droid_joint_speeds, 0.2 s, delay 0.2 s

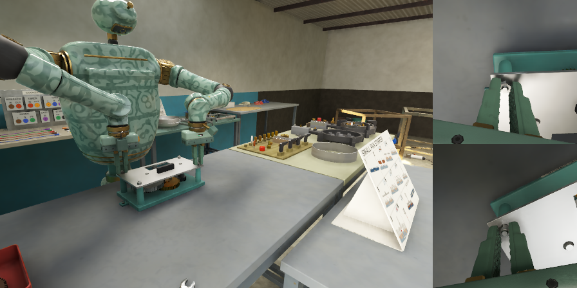R joints 101 32 -123 132 -130 77 -83, 304 -133 99, 0 -1 -100, 27 96 -1, 12. L joints 75 30 -88 104 104 -105 90, 428 106 98, 0 0 -100, -30 -95 0, 12. Torso joints 369. Base. Camera 1049 -484 399, -64 72 -26, 74 67 1

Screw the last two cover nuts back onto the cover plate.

[-0.37, 0.16, 0.38, 0.03, -0.31, 0.41, 1.93, 1.00, -0.18, -0.02, 0.21, 0.02, -0.05, -0.23, -2.07, 1.00, 0.001, 0.000, 0.000, 0.00]
